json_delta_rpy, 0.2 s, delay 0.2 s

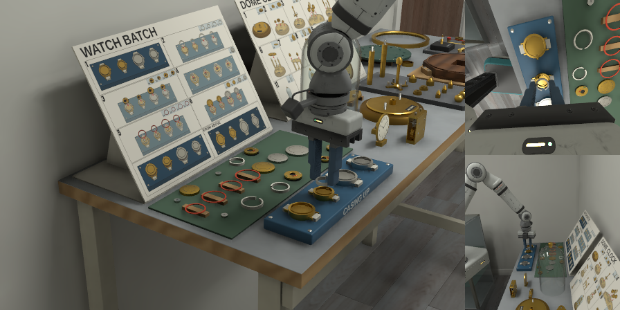R 391 332 65, 0 -1 -100, 98 18 -1, 26. Camera -326 1073 565, 73 -55 -41, -61 -80 -1

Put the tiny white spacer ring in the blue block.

{"arm": {"position": {"x": 0.0, "y": 0.2, "z": -5.2}, "grip": 0.17}}
